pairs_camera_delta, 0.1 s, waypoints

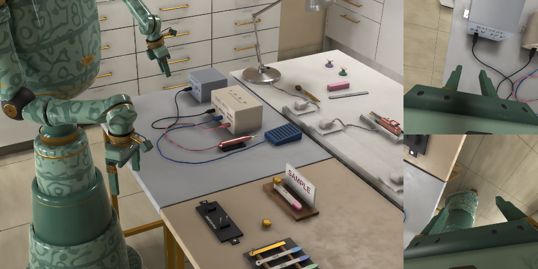R -208 120 1537, 1 86 51, -37 48 -80, 110. L -143 -250 2223, 24 77 58, 42 46 -78, 40. Base. Camera 1044, -1 -86 -51

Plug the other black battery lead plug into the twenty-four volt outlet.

done
